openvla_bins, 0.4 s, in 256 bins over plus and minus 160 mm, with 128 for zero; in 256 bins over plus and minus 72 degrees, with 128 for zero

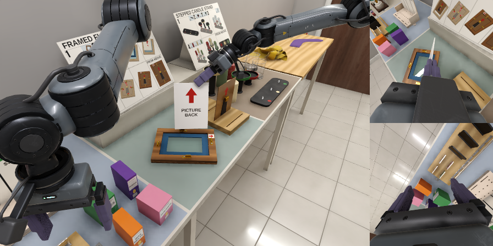R -189 178 399, 3 82 57, -99 11 -11, 94. L 49 -149 822, -76 63 18, -6 -34 94, 1. Base. Camera 589, 0 -81 -59

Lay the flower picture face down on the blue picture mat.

128 128 128 128 128 128 255 130 144 117 114 158 153 0 128 128 128
